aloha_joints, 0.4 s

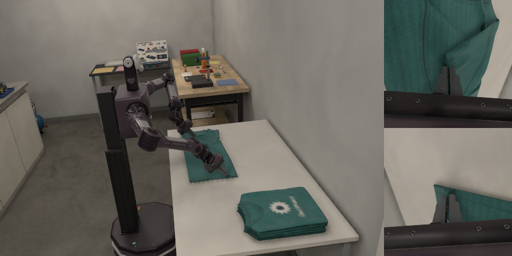R joints 94 79 -122 114 -23 -29 19, 536 -340 33, 67 0 -75, -75 0 -67, 3. L joints 91 54 -120 136 -54 -58 68, 410 170 37, 63 0 -78, 78 0 63, 2. Torso joints 680. Base. Camera 265 -1911 1048, 6 91 -41, 99 -10 -7
[1.592, 0.942, -2.102, 2.380, -0.939, -1.015, 1.195, 0.02, 1.637, 1.370, -2.131, 1.990, -0.406, -0.514, 0.324, 0.03, 0.680, 0.000, 0.000, 0.000]

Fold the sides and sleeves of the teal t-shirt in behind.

[1.574, 0.880, -2.038, 2.385, -1.111, -0.954, 1.363, 0.00, 1.636, 1.375, -2.132, 1.994, -0.402, -0.516, 0.320, 0.00, 0.680, 0.000, 0.000, 0.000]
